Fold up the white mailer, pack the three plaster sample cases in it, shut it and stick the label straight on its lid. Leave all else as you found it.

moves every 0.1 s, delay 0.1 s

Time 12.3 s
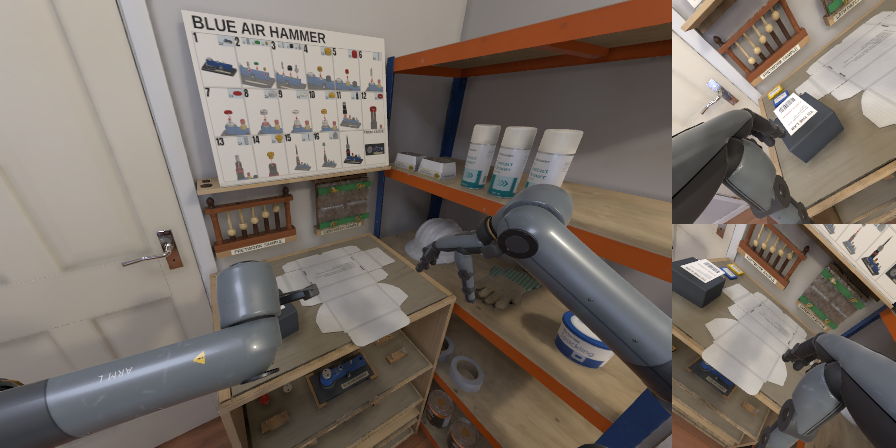C525 R557582356500600500451500587096t517487622i529606624m506607625r482607621e611583272 L460599338500600500549500413096t517513622i529394623m506393625r482393621e396561265 E470526

hold
R500498500 L500498500
R500492500e500492500 L500492500e500492500
R500485500e500484499 L500485500e500484500
R500479499e500479500 L500479499e500479500
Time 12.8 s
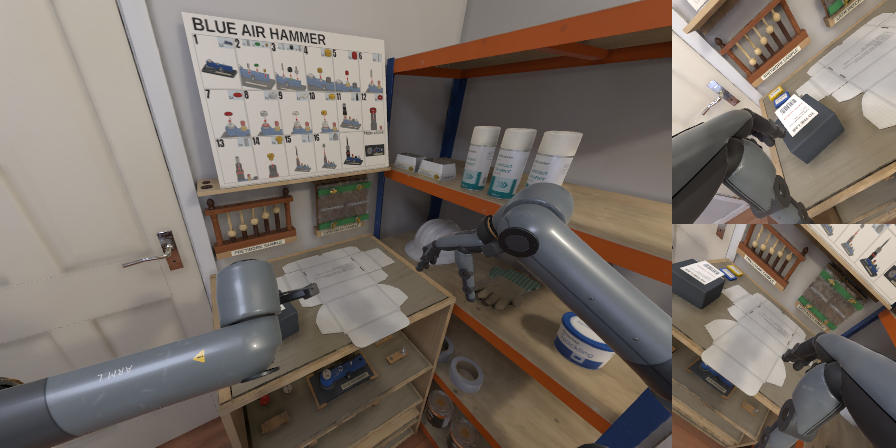C525 R557581356500600500451500587096t517487622i529606624m506607625r482607621e611584272 L460599338500600500549500413096t517513622i529394623m506393625r482393621e396562265 E470526

R500474499e500478503 L500475499e500478500
R500474500e500478503 L500474500e500478500
R500479500e500479500 L499478500e500479500
R500480500e500480500 L500480500e500480500
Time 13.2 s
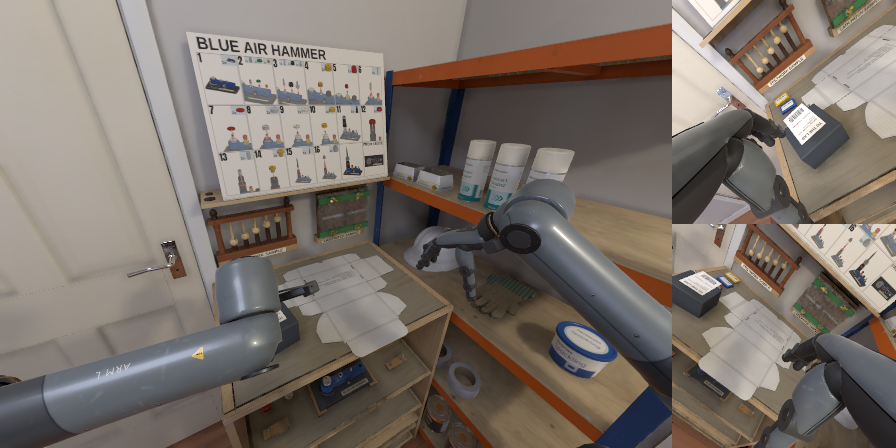C525 R557580356500600500451500587096t517487622i529606624m506607625r482607621e611583274 L460597338500600501549500413096t517513622i529394623m506393625r482393621e396561265 E470526

R500480500e500480500 L500480500e500480500
R500481500e500480499 L500481500e500480500
R500480499e500479499 L500480500e500480500
R500479499e500480500 L500480500e500480500
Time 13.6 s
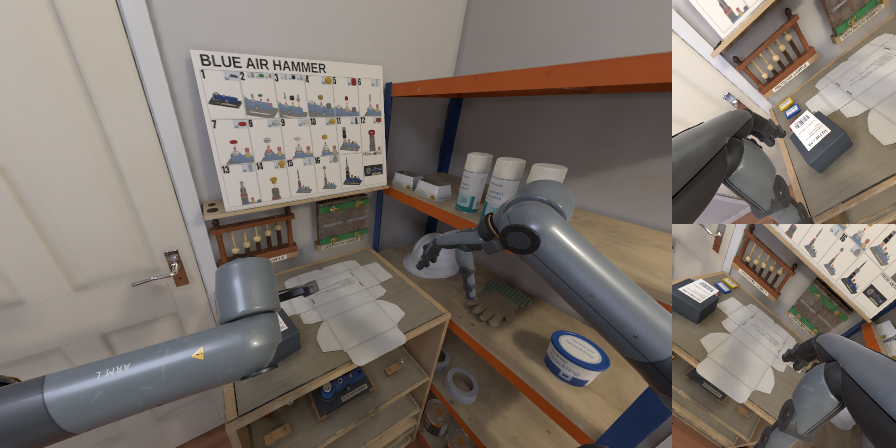C525 R557580356500600500451500587096t517487622i529606624m506607625r482607621e611583273 L460597338500600500549500413096t517513622i529394623m506393625r482393621e396561265 E470526

R500480500e500481500 L500480500e500480500
R500484500e500482498 L500484500e500482500
R500491500e500486496 L500490500e500487499
L500497499e499493499
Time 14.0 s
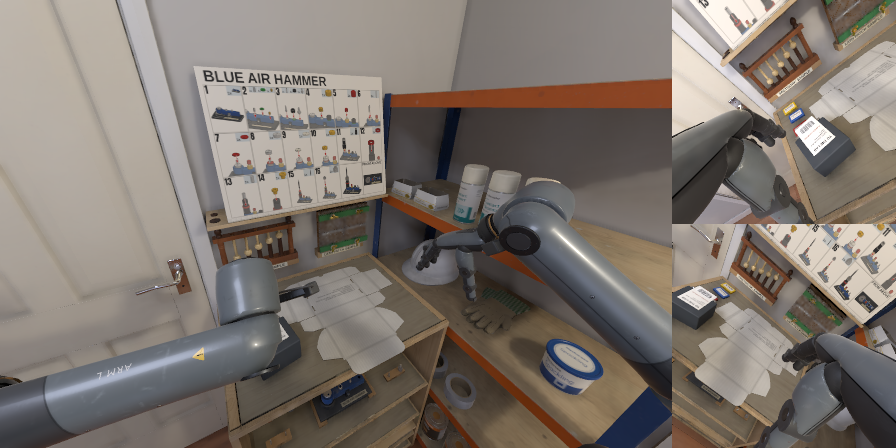C525 R557581355500600500451500587096t517487622i529606623m506607625r482607621e611583273 L460598338500600500549500413096t517513622i529394623m506393625r482393621e396561265 E470526

Le500499500
hold
hold
hold
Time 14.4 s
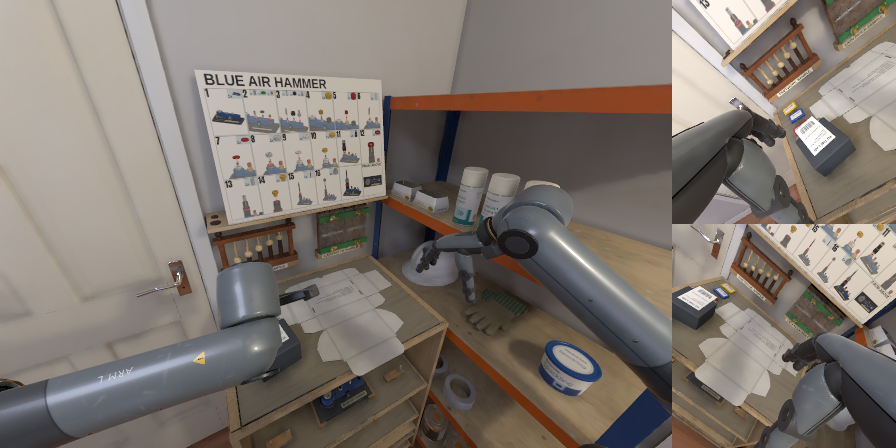C525 R557582355500600500451500587096t517487622i529606623m506607625r482607621e611583272 L460599338500600500549500413096t517513622i529394623m506393625r482393621e396561265 E470526

R487505499500497500500 L495502497501503500500
R472512499500493500500 L490506494502506500500
R459518500501490500500 L485509492503509500500
R450522500501487500500 L482511490503510500500
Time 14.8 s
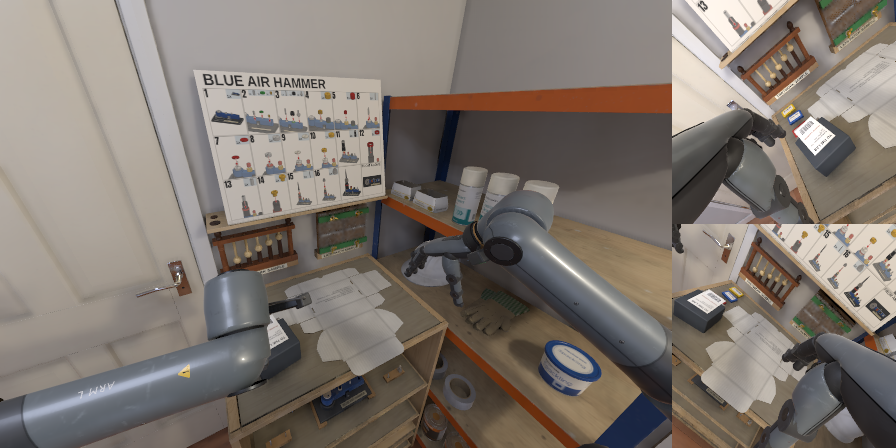C525 R549586356500600500445500584096t517487622i529606623m506607625r482607621e610582274 L457601336500600503544502410096t517513622i529394623m506393625r482393621e393562262 E470526

R446524500501486500500 L480512488504512500500
R445525499501486500500 L479514487504513500500
R444525499501486501500 L478514487504514500500
R444525500501486501500 L478514487505514499500
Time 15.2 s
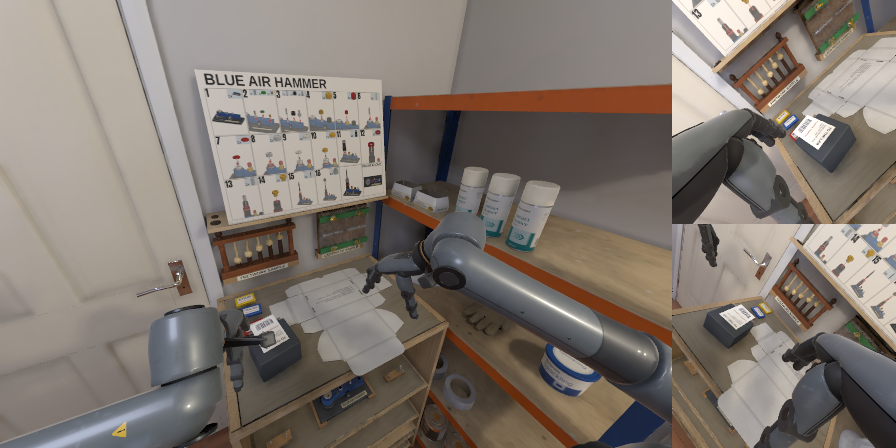C525 R525597356501600501429500570096t517487622i529606623m506607625r482607621e610577283 L449606331500600508526508404096t517513622i529394623m506393625r482393621e383565249 E470526

R444526500501486501500 L478514487505514499500e483499459
R444526500501486501500 L477514487504514500500
R447525501501486501500e473507539 L478514487504513500500
R448524501501486501500e465536535 L479514488504513500500
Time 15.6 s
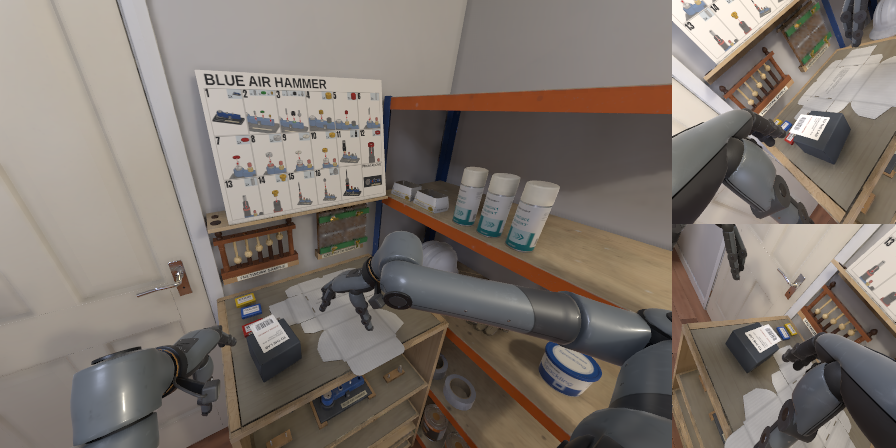C525 R501608356501600502415500553096t517487622i529606623m506607625r482607621e604567300 L439613326503599515505515401096t517513622i529394623m506393625r482393621e375565231 E470526

R446524500501486502500e461540531 L481513489504512500500
R447523500501487501500e459534527 L482511490503511499500
R455520499501489501500 L485509491503509499500
R465515499501491501500 L487507493503507500500
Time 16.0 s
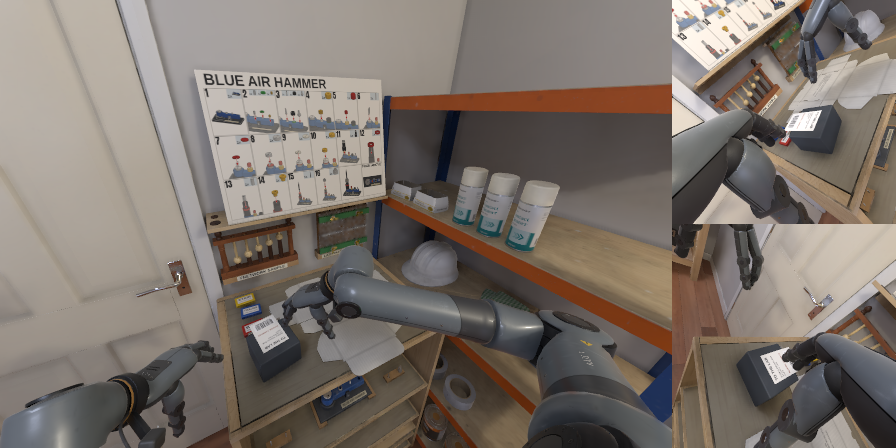C525 R478619356500600503406499535096t517487622i529606623m506607625r482607621e587581315 L431618321506598520487520403096t517513622i529394623m506393625r482393621e372563216 E470526

R480508500501494501500 L493504496501504500500
R494502500
R500500500500500501500
hold
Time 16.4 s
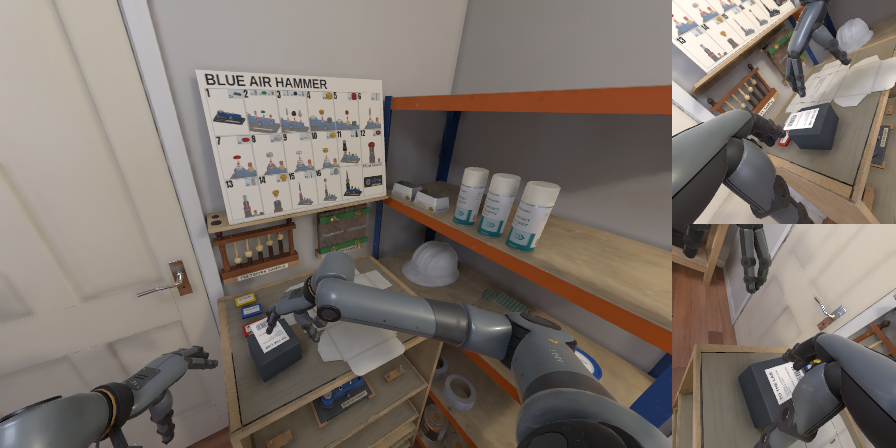C525 R471622356499600504404498528096t517487622i529606623m506607625r482607621e579586319 L428620320507597521482522404096t517513622i529394623m506393625r482393621e372561212 E470526

hold
hold
hold
R500499500
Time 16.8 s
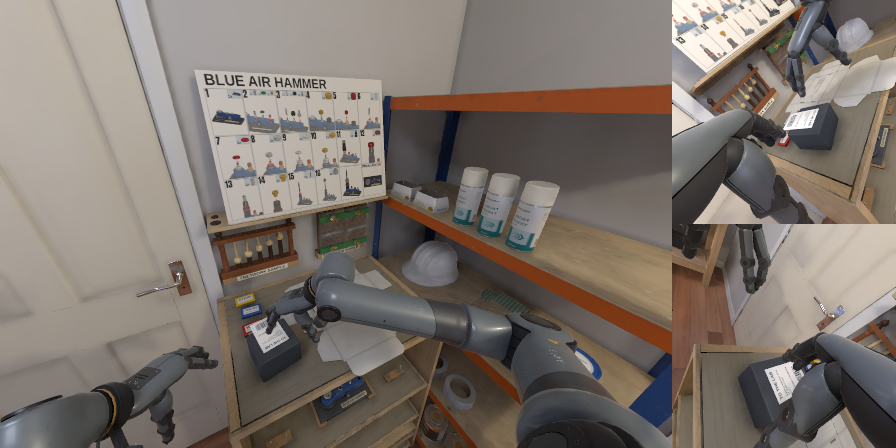C525 R471622356499600503404498528096t517487622i529606623m506607625r482607621e579587319 L428620320507598521482522404096t517513622i529394623m506393625r482393621e372561212 E470526

hold
hold
hold
hold
Re498506498
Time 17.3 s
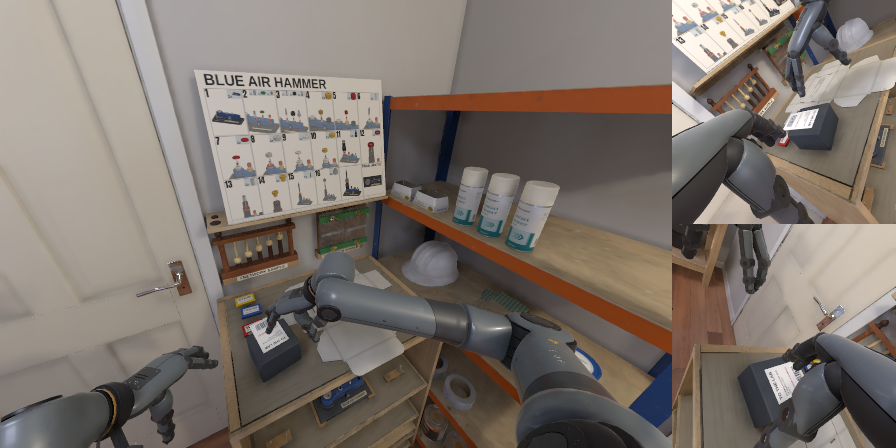C525 R471622356499600503404498528096t517487622i529606623m506607625r482607621e579586319 L428619320507598521482522404096t517513622i529394623m506393625r482393621e372561212 E470526

Re493520493
Re488531489
Re484534486
Re481533485
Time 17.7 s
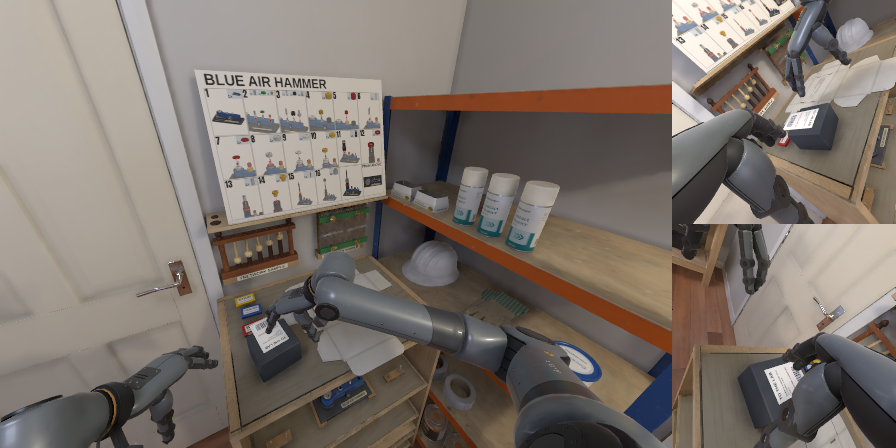C525 R471621356499600503404498528096t517487622i529606623m506607625r482607621e576594316 L428619320507598521482522404096t517513622i529394623m506393625r482393621e372561212 E470526

Re479531484
R500501500e477530484
Re475527483
Re477521485
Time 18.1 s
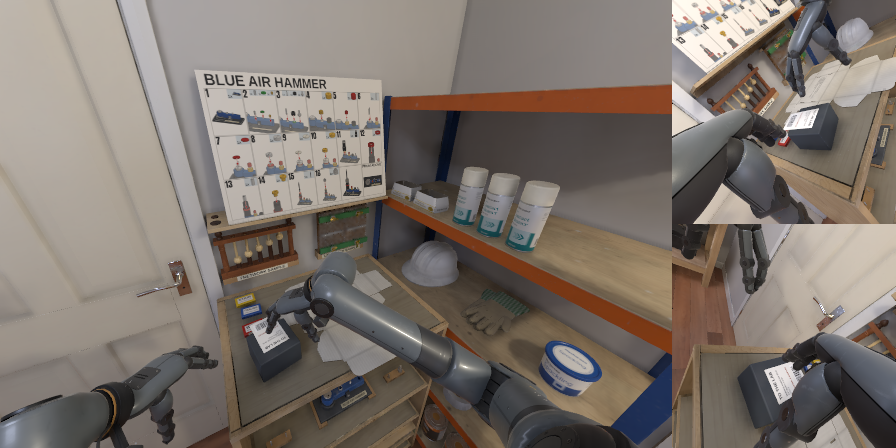C525 R471622356499600503404498529096t517487622i529606623m506607625r482607621e567608309 L428619320507598521482522404096t517513622i529394623m506393625r482393621e372561212 E470526

hold
R501500500
hold
hold
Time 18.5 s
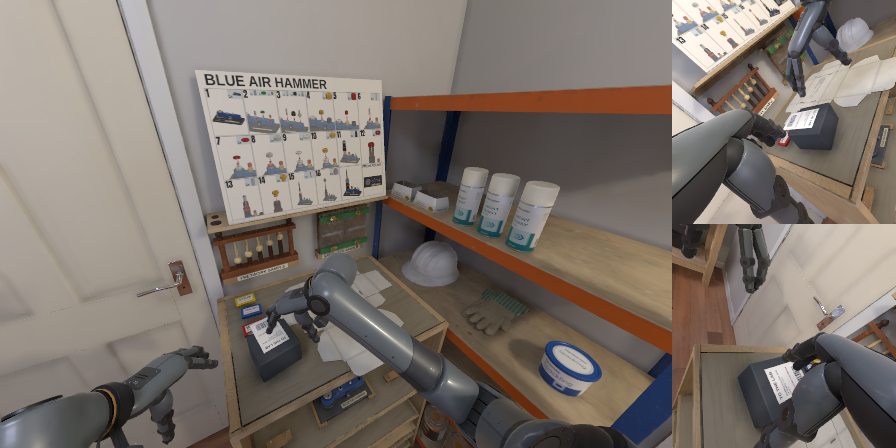C525 R471622356499600503404498529096t517487622i529606623m506607625r482607621e562614305 L428620320507598521482522404096t517513622i529394623m506393625r482393621e372561212 E470526

hold
Le500504498
Le502517496
Le503525493
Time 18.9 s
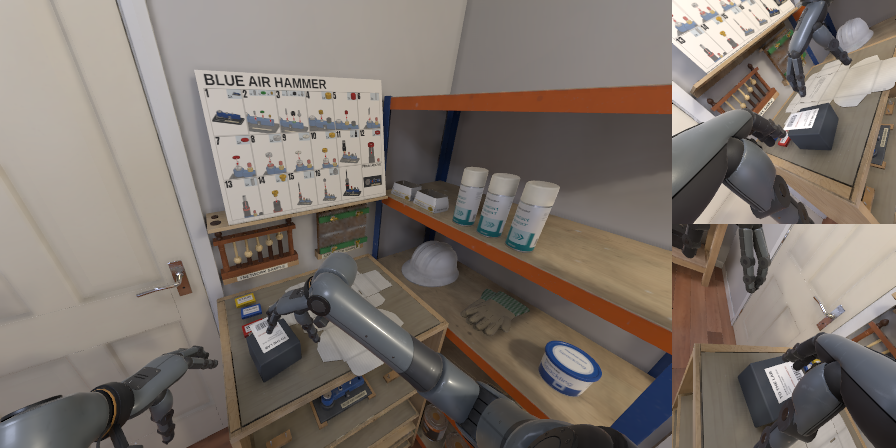C525 R471622356499600503404498529096t517487622i529606623m506607625r482607621e562614305 L428619320507598521482522404096t517513622i529394623m506393625r482393621e372562212 E470526

Le505529493
L501500500e507532494
Le509534494
Le511535494
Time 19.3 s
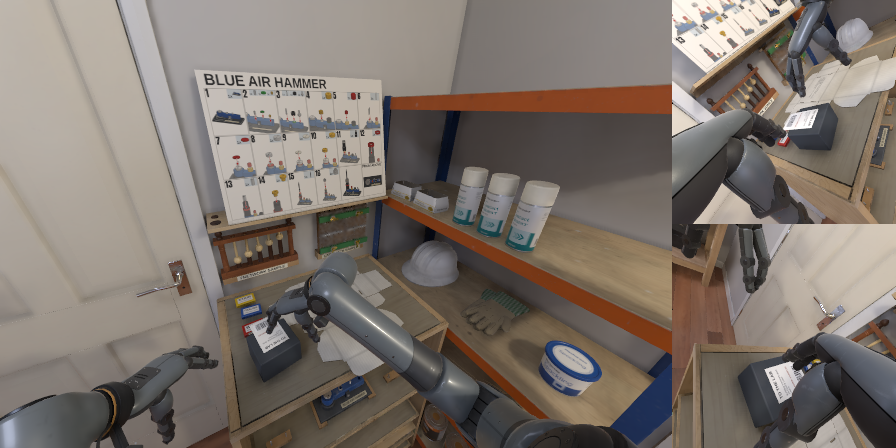C525 R471622356499600503404498529096t517487622i529606623m506607625r482607621e562614305 L428619320508598521482522404096t517513622i529394623m506393625r482393621e374574209 E470526

Le514537495
Le518539496
Le515530497
hold
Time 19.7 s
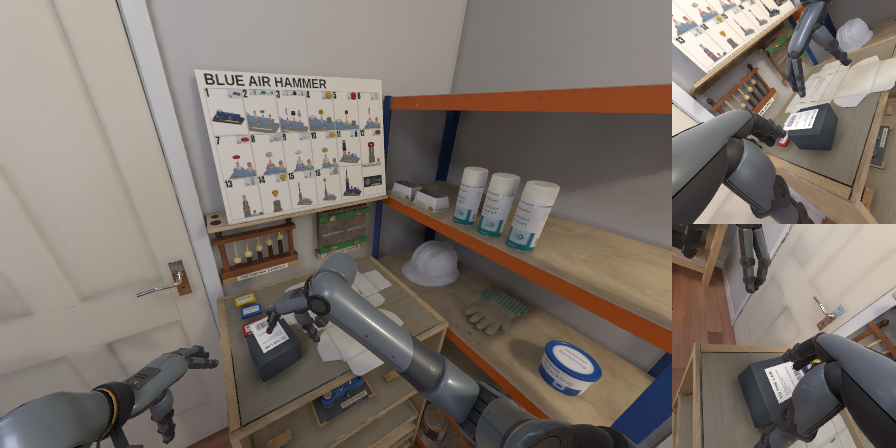C525 R471622356499600503404498529096t517487622i529606623m506607625r482607621e562613305 L428619320508598521482522404096t517513622i529394623m506393625r482393621e380590206 E470526

hold
hold
hold
B494500496
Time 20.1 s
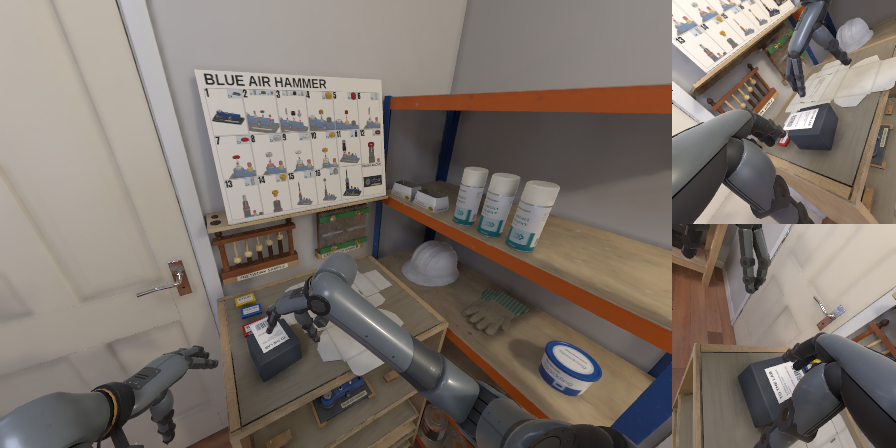C525 R471622356499600503404498529096t517487622i529606623m506607625r482607621e562613305 L428619320507598521482522404096t517513622i529394623m506393625r482393621e382594206 E470526

B483500488
B469501477
L504497496 B457501468
B448502463
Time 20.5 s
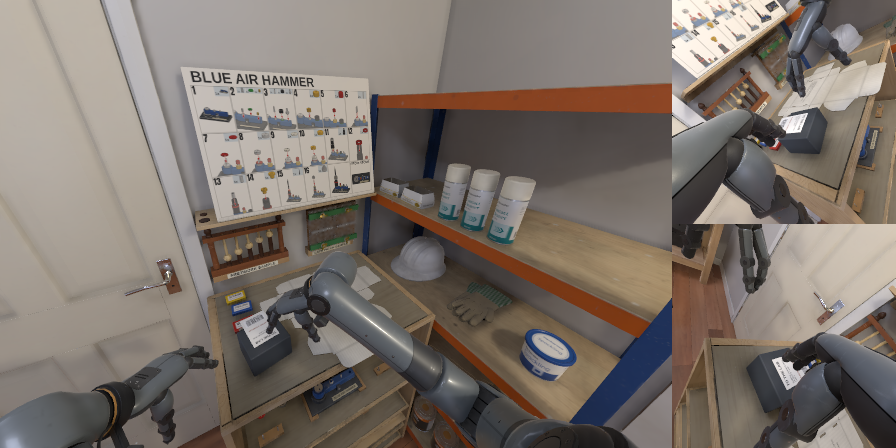C526 R472622356499600503404499529096t517487622i529606623m506607625r482607621e561613306 L429620320508598520482521404096t517513622i529394623m506393625r482393621e382593205 E470526

B442502460
R501499499 B440502458
L499501500500501500500 B441502460
B447502463
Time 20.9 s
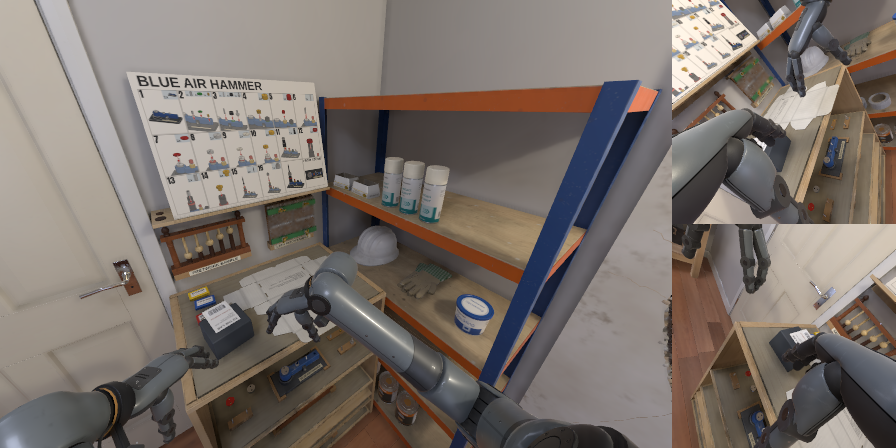C525 R471622356499600503404498529096t517487622i529606623m506607625r482607621e558613309 L428619320507598521482522404096t517513622i529394623m506393625r482393621e380594208 E470526

B455501470
B467501479
R497502502 L497501502 B480501487
R495503503 B494500493
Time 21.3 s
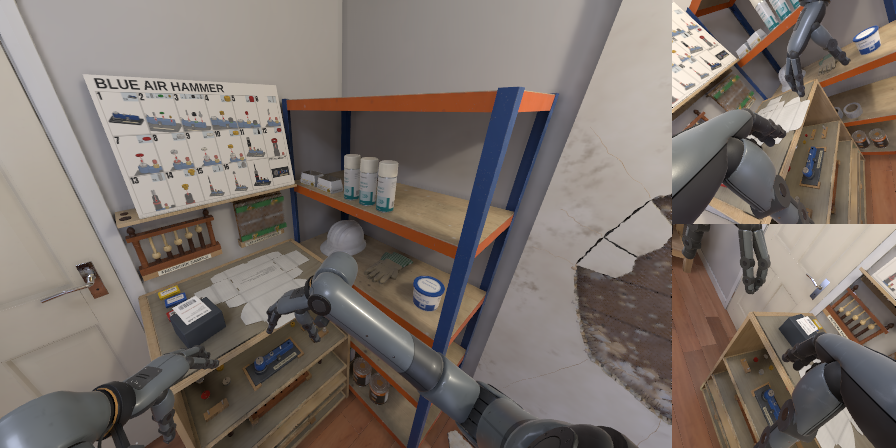C525 R471621357498600504404497529096t517487622i529606623m506607625r482607621e560614308 L428619321507597521481522404096t517513622i529394623m506393625r482393621e380594208 E470526

B505500491
B513500478
R500501503 B519500461
R503500502 L502500502 B525499447
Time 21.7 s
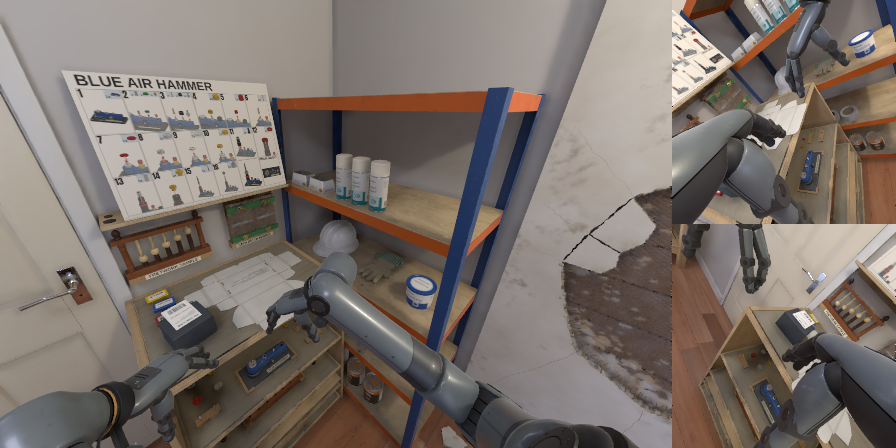C525 R471622356499600504404498529096t517487622i529606623m506607625r482607621e562614305 L429619320508597521481522404096t517513622i529394623m506393625r482393621e383593204 E470526

B530498437
B533498431
L500501502 B535498429
R500500500 B535498428
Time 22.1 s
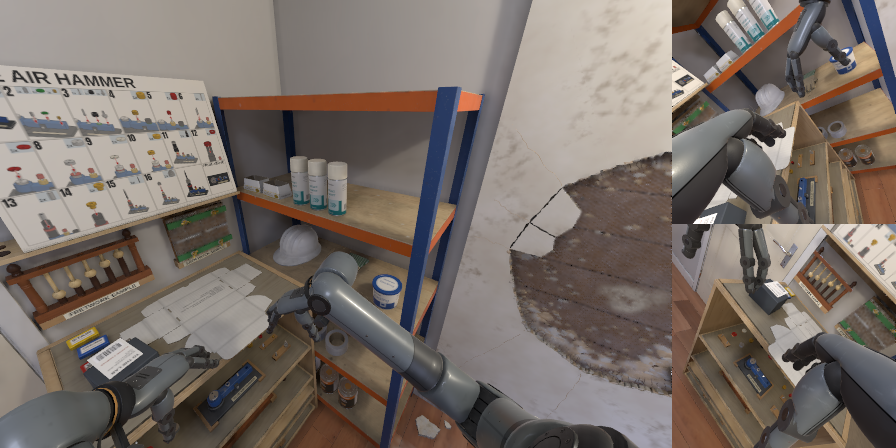C525 R472622356499600503404498529096t517487622i529606623m506607625r482607621e561613305 L429619320507598521481522404096t517513622i529394623m506393625r482393621e383593202 E470526

B534498429
B532498435
B528498445
B522499457
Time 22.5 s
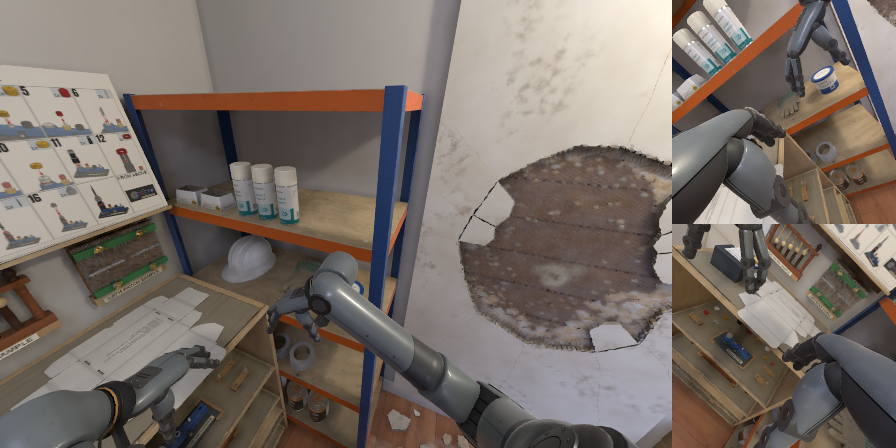C525 R472622356499600503404498529096t517487622i529606623m506607625r482607621e561613305 L429620320507598521481522404096t517513622i529394623m506393625r482393621e383593202 E470526

B515499471
R499499497 B508499485
R499498496 L499498496 B505499499
R499498497 B511500515
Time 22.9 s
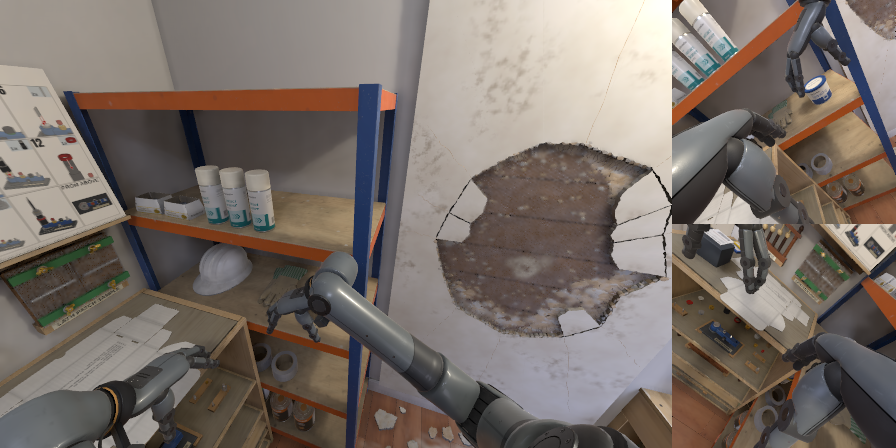C526 R471622356499600503404498529096t517487622i529606623m506607625r482607621e562613304 L429620320507598520481521404096t517513622i529394623m506393625r482393621e382593206 E470526

B523500531
R496502503 L497502503500499499500 B535501545
L495504505 B545502556
R495503504 B552503566
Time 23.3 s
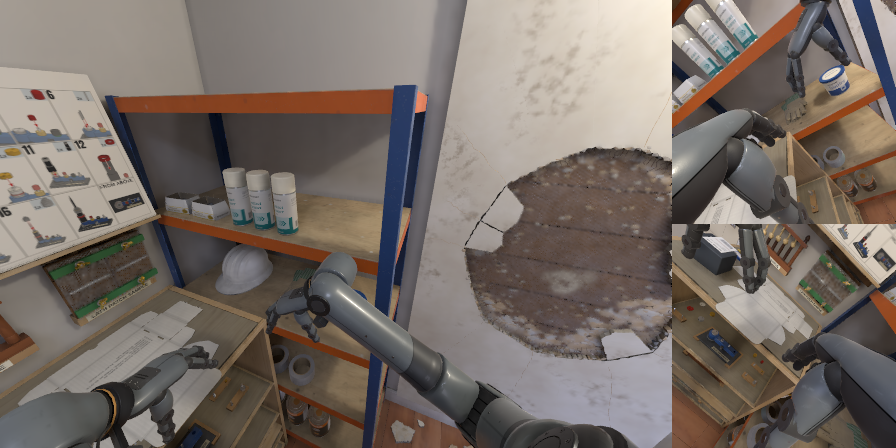C525 R471621356498600504404497529096t517487622i529606623m506607625r482607621e564614302 L428619320507597521482522404096t517513622i529394623m506393625r482393621e382593207 E470526

L497501500 B557503571
B559504572
R499499498 B558504571
B554504567
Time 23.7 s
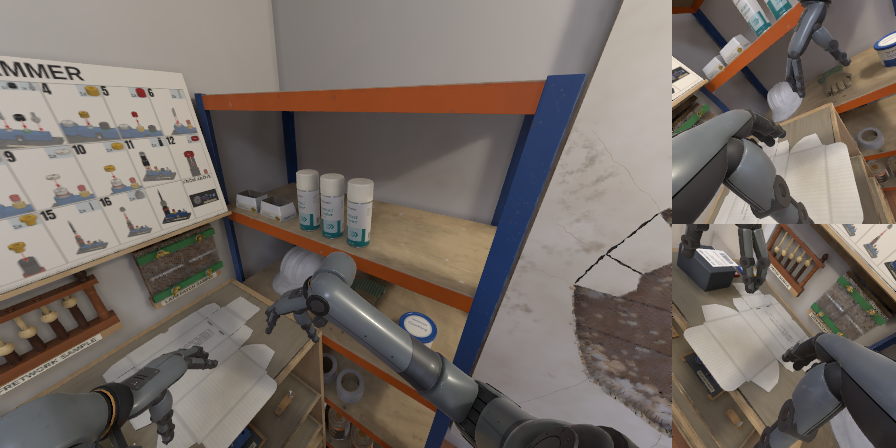C525 R471622356499600503404498529096t517487622i529606623m506607625r482607621e565613301 L428619320508597521482522404096t517513622i529394623m506393625r482393621e383593206 E470526

B548503558
B540502548
R503498497 B529502535
B517501521
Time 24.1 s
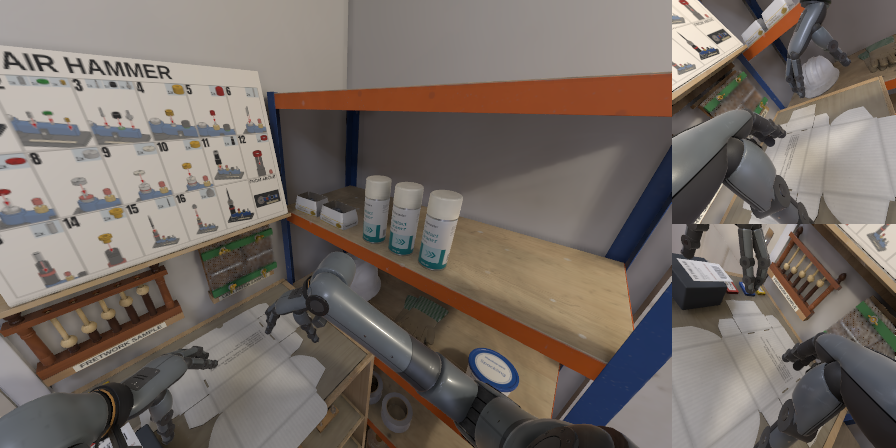C526 R471622356499600503404498529096t517487622i529606623m506607625r482607621e564613302 L428620320508598521482522404096t517513622i529394623m506393625r482393621e383593205 E470526

L504498497
R504498497
hold
L501499500
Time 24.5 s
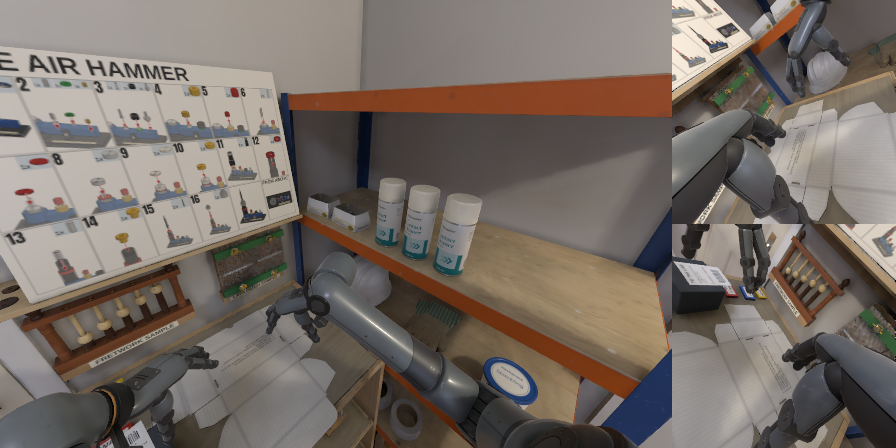C525 R471622356499600503404498529096t517487622i529606623m506607625r482607621e561613306 L428619320508597521482522404096t517513622i529394623m506393625r482393621e382594206 E470526

hold
hold
hold
hold
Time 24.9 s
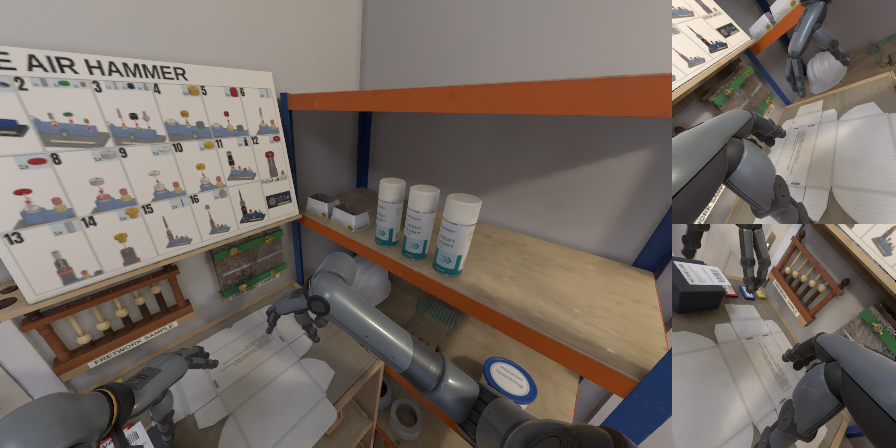C525 R471622356499600503404498529096t517487622i529606623m506607625r482607621e562613305 L429620320508597521482522404096t517513622i529394623m506393625r482393621e383594206 E470526

hold
E512511
E537534
E566559
